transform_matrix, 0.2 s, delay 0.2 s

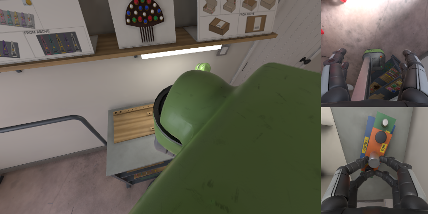R 162 -774 970, 0 0 -100, 67 -75 0, 19, tips 18 -18 146, 18 18 146, -18 7 142, -18 -7 142. L 47 569 1060, 0 0 -100, 100 -9 0, 126, tips 18 74 147, 18 -74 147, -18 -74 147, -18 74 147. Base. Head -60 52. Camera 68 -68 1666, 31 -54 -78, -87 -50 0
right matrix: 0.746 0.666 0.003 0.162 0.666 -0.746 0.002 -0.774 0.003 0.000 -1.000 0.970; gripper: 0.019; thumb: 0.018 -0.018 0.146; index: 0.018 0.018 0.146; middle: -0.018 0.007 0.142; ring: -0.018 -0.007 0.142
left matrix: 0.091 0.996 -0.003 0.047 0.996 -0.091 -0.004 0.569 -0.004 -0.003 -1.000 1.060; gripper: 0.126; thumb: 0.018 0.074 0.147; index: 0.018 -0.074 0.147; middle: -0.018 -0.074 0.147; ring: -0.018 0.074 0.147
base: 0.000 0.000 0.000
head: -1.049 0.901

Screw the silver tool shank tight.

right matrix: 0.978 -0.209 0.002 0.157 -0.209 -0.978 -0.001 -0.759 0.002 0.000 -1.000 0.971; gripper: 0.004; thumb: 0.018 -0.007 0.142; index: 0.018 0.004 0.140; middle: -0.018 0.004 0.141; ring: -0.018 -0.004 0.141
left matrix: 0.091 0.996 -0.004 0.047 0.996 -0.091 -0.005 0.569 -0.005 -0.004 -1.000 1.059
head: -1.051 0.901
